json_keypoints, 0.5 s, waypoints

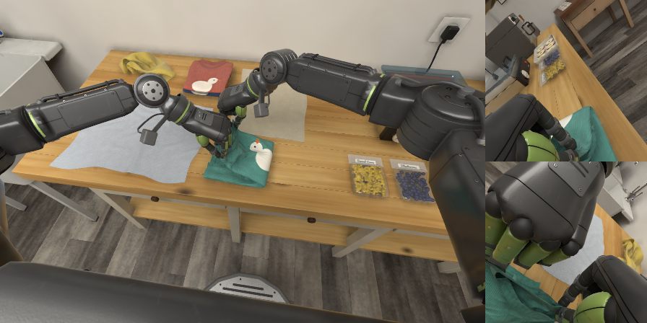R 547 99 944, 8 -1 -100, 8 100 0, 0, tips 14 42 124, 16 56 125, 6 45 63, -10 43 56, -22 42 51. L 436 114 945, 0 -15 -99, -2 99 -15, 0, tips 14 -37 125, 17 -51 125, 6 -45 63, -11 -43 56, -22 -42 51. Base. Head 8 56. Camera 107 11 1427, 54 8 -83, 14 -99 0
{"right": {"points": [537.3, 99.9, 1063.9, 546.5, 89.0, 944.4, 548.1, 109.0, 944.4], "thumb": [14.2, 42.0, 124.3], "index": [16.0, 56.5, 125.2], "middle": [6.2, 45.0, 62.9], "ring": [-10.5, 43.3, 55.7], "little": [-22.0, 41.7, 51.0]}, "left": {"points": [436.2, 132.4, 1064.0, 436.3, 124.2, 943.8, 436.7, 104.5, 946.8], "thumb": [14.3, -37.1, 124.6], "index": [16.9, -50.6, 125.3], "middle": [6.5, -44.8, 62.9], "ring": [-10.5, -42.6, 55.7], "little": [-22.1, -41.8, 50.8]}, "base": [0.0, 0.0, 0.000], "head": [0.141, 0.977]}

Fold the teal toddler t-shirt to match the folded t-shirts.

{"right": {"points": [536.0, 129.1, 1032.5, 549.0, 117.4, 913.3, 550.5, 137.6, 913.2], "thumb": [21.5, 83.6, 98.0], "index": [24.8, 17.3, 98.9], "middle": [6.2, 44.9, 62.7], "ring": [-10.7, 43.1, 55.5], "little": [-21.3, 40.9, 51.4]}, "left": {"points": [438.4, 165.9, 1032.2, 438.6, 153.5, 912.5, 438.9, 133.8, 916.2], "thumb": [21.6, -81.2, 98.1], "index": [26.3, -8.2, 95.0], "middle": [6.5, -44.1, 63.4], "ring": [-10.7, -42.8, 55.3], "little": [-21.5, -41.5, 51.2]}, "head": [0.139, 0.976]}
